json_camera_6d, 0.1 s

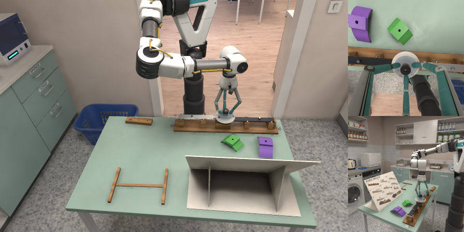R 258 -27 1196, 6 77 64, -85 -30 44, 38, tips 0 -25 200, 22 13 199, -22 13 199. Base. Camera 877, -7 -76 -64
{"arm": {"position": [0.258, -0.027, 1.196], "rotation": [-0.528, 0.569, -0.630, -0.847, -0.300, 0.438], "gripper": 0.038, "thumb": [0.000, -0.025, 0.200], "index": [0.022, 0.013, 0.199], "middle": [-0.022, 0.013, 0.199]}, "base": [0.000, 0.000, 0.000]}

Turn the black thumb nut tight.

{"arm": {"position": [0.258, -0.027, 1.196], "rotation": [0.101, 0.632, -0.768, -0.993, 0.112, -0.038], "gripper": 0.037, "thumb": [0.000, -0.025, 0.200], "index": [0.022, 0.014, 0.199], "middle": [-0.021, 0.014, 0.199]}, "base": [0.000, 0.000, 0.000]}
